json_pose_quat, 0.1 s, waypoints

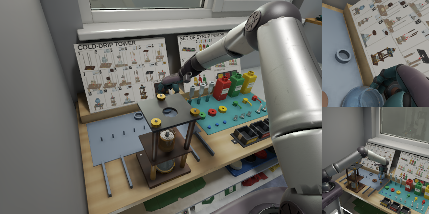R 699 -117 891, 2 2 -100, 70 72 3, 45, tips 15 17 124, 24 77 125, 6 76 125, -10 40 63, -21 39 57. Base. Camera 93 226 1383, 69 -36 -63, -41 -91 6
{"arm": {"position": [0.699, -0.117, 0.891], "rotation": [0.005, 0.375, 0.927, 0.014], "gripper": 0.045, "thumb": [0.015, 0.017, 0.124], "index": [0.024, 0.077, 0.125], "middle": [0.006, 0.076, 0.125], "ring": [-0.010, 0.040, 0.063], "little": [-0.021, 0.039, 0.057]}, "base": [0.000, 0.000, 0.000]}

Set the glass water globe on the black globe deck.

{"arm": {"position": [0.697, -0.115, 0.946], "rotation": [0.004, 0.376, 0.927, 0.012], "gripper": 0.030, "thumb": [0.016, 0.037, 0.121], "index": [0.023, 0.066, 0.124], "middle": [0.006, 0.066, 0.123], "ring": [-0.010, 0.040, 0.059], "little": [-0.020, 0.039, 0.055]}, "base": [-0.001, 0.000, 0.000]}
